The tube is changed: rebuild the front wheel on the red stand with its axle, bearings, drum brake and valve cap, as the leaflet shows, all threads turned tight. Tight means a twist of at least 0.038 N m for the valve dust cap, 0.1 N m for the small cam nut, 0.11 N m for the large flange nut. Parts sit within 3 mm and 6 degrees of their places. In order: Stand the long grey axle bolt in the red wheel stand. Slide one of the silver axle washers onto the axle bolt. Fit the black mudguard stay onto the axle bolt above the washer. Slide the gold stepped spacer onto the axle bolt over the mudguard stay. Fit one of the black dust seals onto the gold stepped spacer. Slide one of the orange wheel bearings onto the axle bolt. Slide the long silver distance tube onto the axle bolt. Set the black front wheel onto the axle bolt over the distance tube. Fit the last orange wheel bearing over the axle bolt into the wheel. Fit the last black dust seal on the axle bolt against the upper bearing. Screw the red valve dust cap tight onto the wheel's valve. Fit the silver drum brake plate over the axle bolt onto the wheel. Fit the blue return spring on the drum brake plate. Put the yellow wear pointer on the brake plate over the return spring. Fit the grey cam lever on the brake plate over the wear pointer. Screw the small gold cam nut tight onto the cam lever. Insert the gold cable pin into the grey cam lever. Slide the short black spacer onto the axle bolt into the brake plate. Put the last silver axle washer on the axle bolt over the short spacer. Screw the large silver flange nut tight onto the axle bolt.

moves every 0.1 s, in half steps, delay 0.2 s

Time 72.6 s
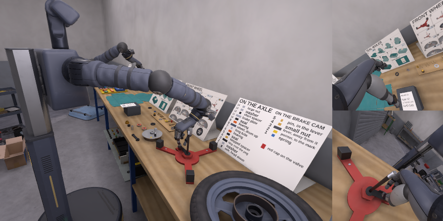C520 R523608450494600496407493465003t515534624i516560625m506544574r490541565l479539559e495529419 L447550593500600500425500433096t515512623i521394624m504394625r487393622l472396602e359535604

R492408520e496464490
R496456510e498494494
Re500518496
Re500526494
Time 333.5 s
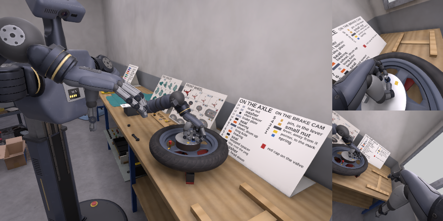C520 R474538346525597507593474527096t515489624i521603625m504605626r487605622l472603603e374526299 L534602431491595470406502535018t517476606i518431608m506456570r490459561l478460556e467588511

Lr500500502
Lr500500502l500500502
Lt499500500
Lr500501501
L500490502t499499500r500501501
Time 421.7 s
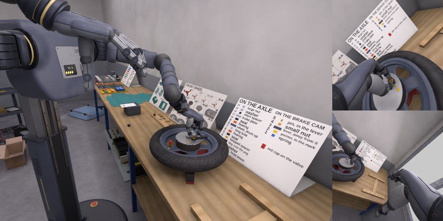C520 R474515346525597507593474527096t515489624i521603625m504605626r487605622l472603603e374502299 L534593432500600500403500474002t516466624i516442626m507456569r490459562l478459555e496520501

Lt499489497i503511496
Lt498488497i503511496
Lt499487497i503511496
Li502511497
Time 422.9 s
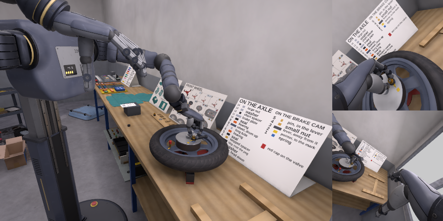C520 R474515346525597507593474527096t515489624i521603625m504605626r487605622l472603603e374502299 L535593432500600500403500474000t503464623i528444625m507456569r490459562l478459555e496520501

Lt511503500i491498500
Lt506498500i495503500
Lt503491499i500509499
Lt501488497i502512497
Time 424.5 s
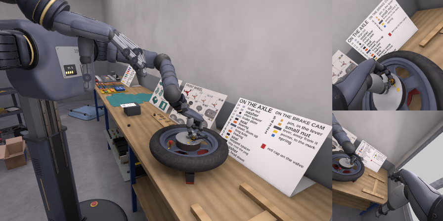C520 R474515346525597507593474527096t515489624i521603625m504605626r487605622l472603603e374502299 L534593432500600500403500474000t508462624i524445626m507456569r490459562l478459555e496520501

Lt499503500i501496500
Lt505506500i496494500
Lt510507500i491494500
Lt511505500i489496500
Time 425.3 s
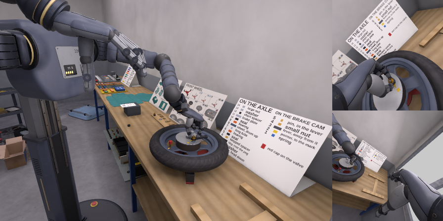C520 R474515346525597507593474527096t515489624i521603625m504605626r487605622l472603603e374502299 L534593432500600500403500474007t515469624i516439625m507456569r490459562l478459555e496520501

Lt499489497
Lt498489497
Lt498489497i503511497
Lt498488497
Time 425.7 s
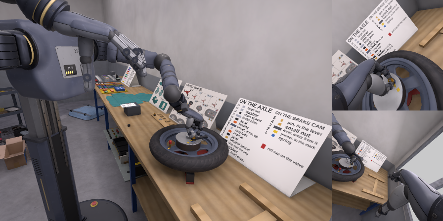C520 R474515346525597507593474527096t515489624i521603625m504605626r487605622l472603603e374502299 L534593432500600500403500474002t515466624i516442625m507456569r490459562l478459555e496520501

Li503511496
Lt499487497i503511496
Lt499487497i502511496
Lt500486497i501511496
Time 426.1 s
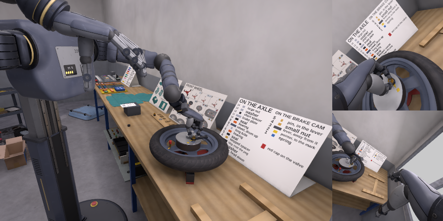C520 R474515346525597507593474527096t515489624i521603625m504605626r487605622l472603603e374502299 L534593432500600500403500474001t512466624i520443626m507456569r490459562l478459555e496520501

Li500512496
Lt494498500i503501500
Lt492500499i504499500
Lt495501499i503498500
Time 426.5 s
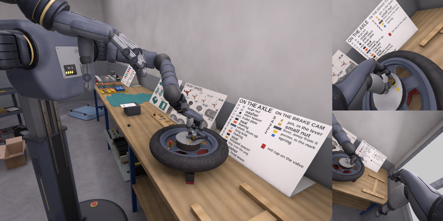C520 R474515346525597507593474527096t515489624i521603625m504605626r487605622l472603603e374502299 L534593432500600500403500474000t509463624i525445626m507456569r490459562l478459555e496520501

Lt502505500i498495500
Lt508507500i492494500
L500500500t512506500i489495500
Lt510502499i492499499
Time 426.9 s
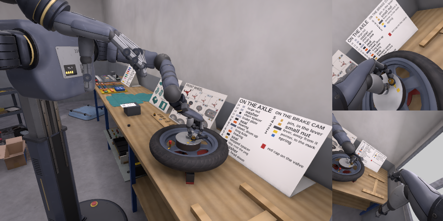C520 R474515346525597507593474527096t515489624i521603625m504605626r487605622l472603603e374502299 L535593432500600500403500474003t505466624i525441626m507456569r490459562l478459555e496520501

Lt505496499i496504499
Lt502490498i500509498
Lt501487498i502512498
Lt499489498
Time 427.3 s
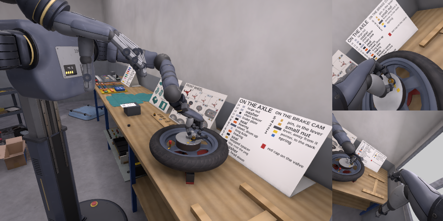C520 R474515346525597507593474527096t515489624i521603625m504605626r487605622l472603603e374502299 L535593432500600500403500475004t516467623i516441625m507456569r490459562l478459555e496520501

Li502511497
Lt499489497
Lt499489497i502511496
hold
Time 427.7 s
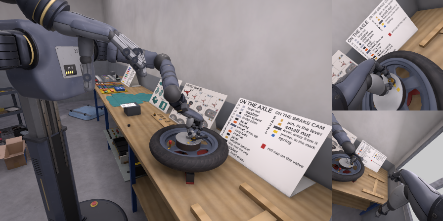C520 R474515346525597507593474527096t515489624i521603625m504605626r487605622l472603603e374502299 L535593432500600500403500475002t513466624i517442626m507456569r490459562l478459555e496520501

Lt499488497i503511496
hold
Lt499488497i502511496
Lt500488497
Lt496499500i502501500
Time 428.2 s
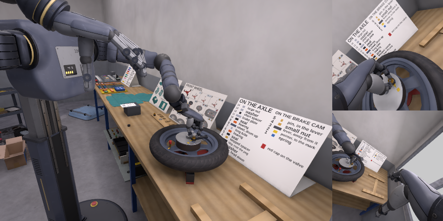C520 R474515346525597507593474527096t515489624i521603625m504605626r487605622l472603603e374502299 L534593432500600500403500474000t511465624i521443625m507456569r490459562l478459555e496520501

Lt495502500i504498500
Li504497500
Lt499503499i500496499
Lt504504500i495496500
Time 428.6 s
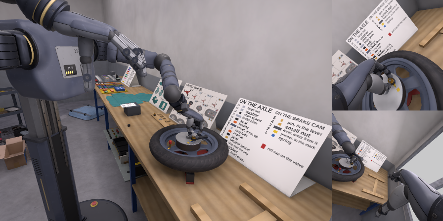C520 R474515346525597507593474527096t515489624i521603625m504605626r487605622l472603603e374502299 L535593432500600500403500474002t506466624i525441625m507456569r490459562l478459555e496520501

Lt508504500i491497500
Lt509503500i492498500
Lt506498499i496502499
Lt503492498i500508499
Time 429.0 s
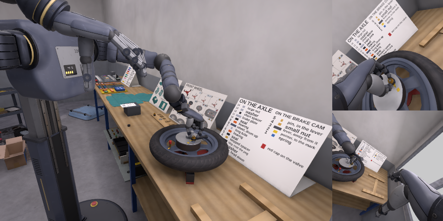C520 R474515346525597507593474527096t515489624i521603625m504605626r487605622l472603603e374502299 L535593432500600500403500475008t513470624i517438625m507456569r490459562l478459555e496520501

Lt501488498i502512498
Lt499488498i502512498
Lt498489497
hold
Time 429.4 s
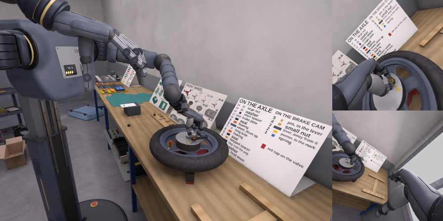C520 R474515346525597507593474527096t515489624i521603625m504605626r487605622l472603603e374502299 L535593432500600500403500475002t514466624i517442626m507456569r490459562l478459555e496520501

Li501511496
Li502511496
hold
Lt500489497
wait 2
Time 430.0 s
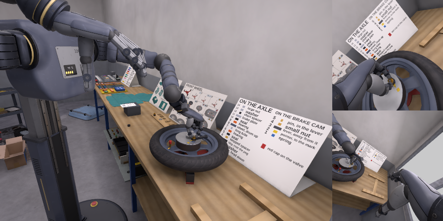C520 R474515346525597507593474527096t515489624i521603625m504605626r487605622l472603603e374502299 L535593432500600500403500475002t513466624i518443626m507456569r490459562l478459555e496520501

Lt499499500i501500500
Lt499502500i502497500
Lt498504500i502496500
Lt500503500
Lt502502500i499497500
Lt504501500i497498500
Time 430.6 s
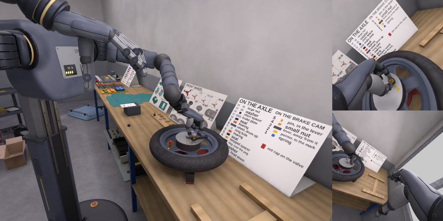C520 R474515346525597507593474527096t515489624i521603625m504605626r487605622l472603603e374502299 L535593432500600500403500475007t511469624i520439626m507456569r490459562l478459555e496520501

Lt504501500i496499500
Lt503499499i497501499
Lt502494499i499506499
Lt501489498i501511498
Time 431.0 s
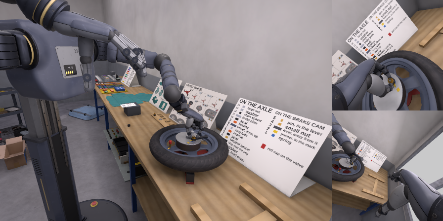C520 R474515346525597507593474527096t515489624i521603625m504605626r487605622l472603603e374502299 L535593432500600500403500475008t515470624i516438625m507456569r490459562l478459555e496520501

Lt501488498i502512498
Lt498489497i502511497
hold
hold
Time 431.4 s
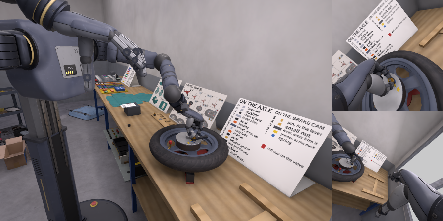C520 R474515346525597507593474527096t515489624i521603625m504605626r487605622l472603603e374502299 L535593432500600500403500475003t516466624i516441626m507456569r490459562l478459555e496520501

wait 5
Li502511496
Lt502492498i501508497
Lt501499499i500501499
Lt501504500i500496500
Lt500504500i500496500
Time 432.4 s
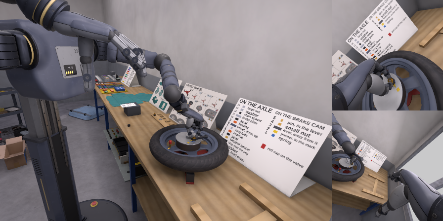C520 R474515346525597507593474527096t515489624i521603625m504605626r487605622l472603603e374502299 L535593432500600500403500475002t514466624i516442625m507456569r490459562l478459555e496520501

Lt500503500
hold
Lt501501500
Lt500499500
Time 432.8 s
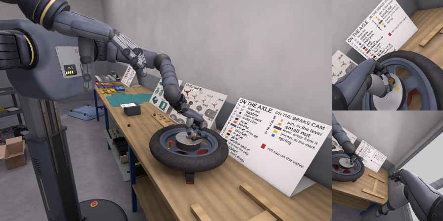C520 R474515346525597507593474527096t515489624i521603625m504605626r487605622l472603603e374502299 L535593432500600500403500475008t514470623i516438625m507456569r490459562l478459555e496520501

Li499499500m500500502r500500501
Lt501499501m499500502r500501503l501501503
Lt501500501i499499500m499500502
Lt501497500i500504500m500501504r500500503l501501503
Lt500495500m500501503
Li500505500r500500501
Lt500501500i500505500
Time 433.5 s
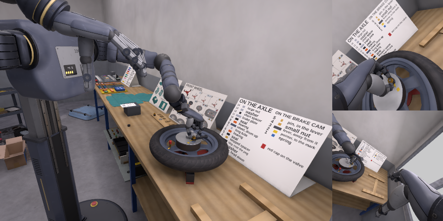C520 R474515346525597507593474527096t515489624i521603625m504605626r487605622l472603603e374502299 L535593432500600500403500475006t515468624i516439625m506456573r490460566l479461559e496520501

Lt501497499i501504499r500500499
Lt501492497i501507497m500500497r500500497l500500498
Lt501490497i501507497
Lt501490498i501508498m500500497r500500497l501500497
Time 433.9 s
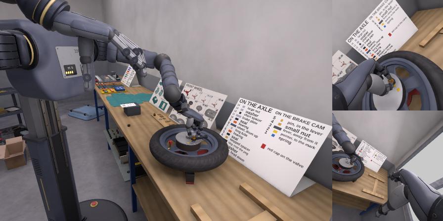C520 R474515346525597507593474527096t515489624i521603625m504605626r487605622l472603603e374502299 L535593432500600500403500475003t515467624i516442625m506457573r490460565l479461559e496520501

Li501508498m500500497r500500497
Lm500500497r500500497l501499498
Lm500500497r500500497l500500498
hold
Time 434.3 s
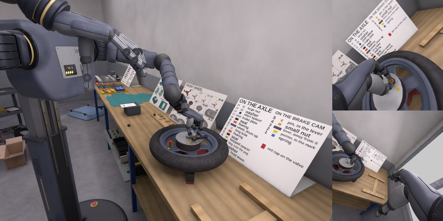C520 R474515346525597507593474527096t515489624i521603625m504605626r487605622l472603603e374502299 L535593432500600500403500475002t514466624i516441626m506456570r490460562l479461556e496520501

Lm500500497r500500497l500500498
hold
Lm500500497r500499498l500499498
hold
Lm500499498r499499499l500499499
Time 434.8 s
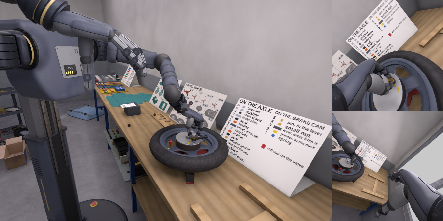C520 R474515346525597507593474527096t515489624i521603625m504605626r487605622l472603603e374502299 L535593432500600500403500475002t514466624i516441626m506456565r491460558l479460553e496520501

hold
hold
Lm500500499r500499499l500499499
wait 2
Lt501494498i501506498m500500501r500501501l500501501
Lt500503500i500497500m500500502r500501502l500501502
Lt500505500i500495500m500500503r500501503
Lm500500503r500500503l501500502
Lt501502500l501500502
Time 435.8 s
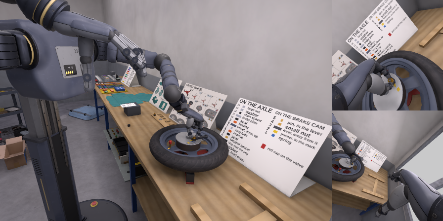C520 R474515346525597507593474527096t515489624i521603625m504605626r487605622l472603603e374502299 L535593432500600500403500475005t514468624i516440626m507455564r490459558l478459552e496520501

Li499499500m500500502r500500502
Lt501499500i499501500
Lt501496500i500504500m500500502l500500501
Lt501491499i501509499r500500501
Lt501488498i502512498
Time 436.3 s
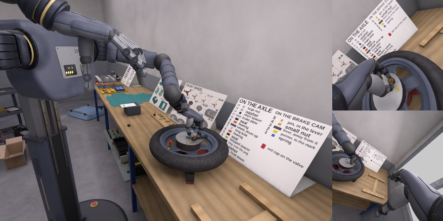C520 R474515346525597507593474527096t515489624i521603625m504605626r487605622l472603603e374502299 L535593432500600500403500475009t515470624i515437626m507455568r490459561l479459555e496520501

Lt498489497i502512497
Lm500500501r500500501l500501501
Lt498489497i502511496
Li503511496
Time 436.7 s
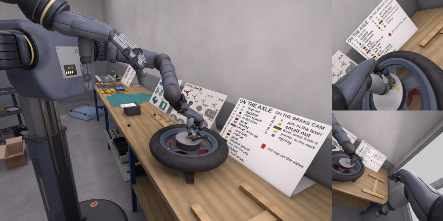C520 R474515346525597507593474527096t515489624i521603625m504605626r487605622l472603603e374502299 L535593432500600500403500475002t514466624i516441626m507455569r490459562l478459555e496520501

Lt499488497i504511496
Lt499488498
Lt499487498i503511497
Lt499487498i501511497
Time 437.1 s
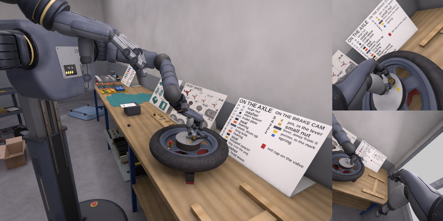C520 R474515346525597507593474527096t515489624i521603625m504605626r487605622l472603603e374502299 L535593432500600500403500475001t512465624i520443626m507455570r490459562l478460556e496520501

Li500512497
Lt495497499i502502500
Lt493499499i504500500
Lt493500499i504499499
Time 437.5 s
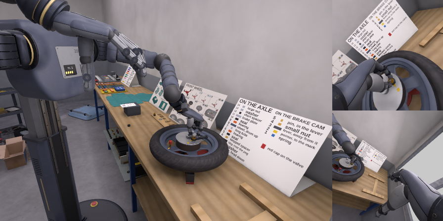C520 R474515346525597507593474527096t515489624i521603625m504605626r487605622l472603603e374502299 L534593432500600500403500474000t508464625i524445626m507455570r490459562l478460556e496520501

L500500500t498503499i501497499
Lt505506500i496494500
Lt511507500i491493500
Lt512505500i490495500
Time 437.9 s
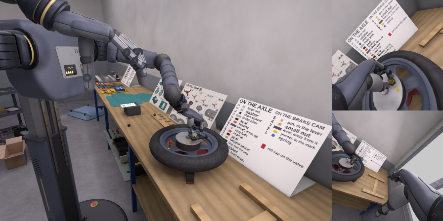C520 R474515346525597507593474527096t515489624i521603625m504605626r487605622l472603603e374502299 L535593432500600500403500474000t502465624i527443625m507455570r490459562l478460556e496520501

Lt508500500i493500500
Lt504494499i498506499
Lt501489498i500512498
Lt501488497i502512497
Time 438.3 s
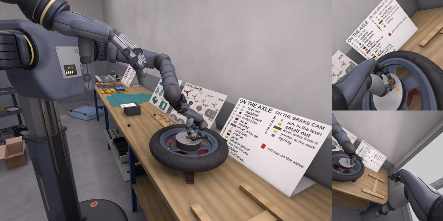C520 R474515346525597507593474527096t515489624i521603625m504605626r487605622l472603603e374502299 L535593432500600500403500475006t515468624i516439626m507455570r490459562l478460556e496520501

Lt498489497
Li502511497
Lt498489497
Lt499489497i503511496
Lt499488497
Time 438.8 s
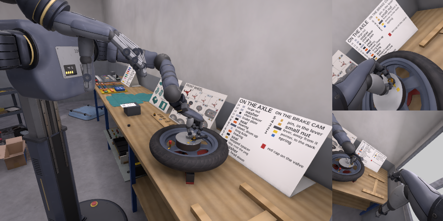C520 R474515346525597507593474527096t515489624i521603625m504605626r487605622l472603603e374502299 L535593432500600500403500475002t513466624i516442626m507455570r490459562l478460556e496520501

Lt499487498i504511497
Li502511497
Lt500487498i501511497
Li500511496
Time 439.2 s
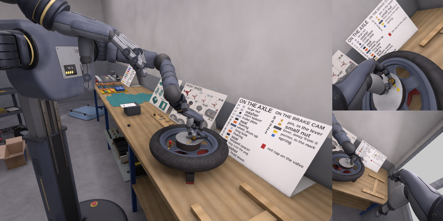C520 R474515346525597507593474527096t515489624i521603625m504605626r487605622l472603603e374502299 L534593432500600500403500474000t510464625i521444626m507455570r490459562l478460556e496520501

Lt494498499i504501499
Lt492500499i505499500
Lt495501499i503497500
L500498500t502505500i498495500
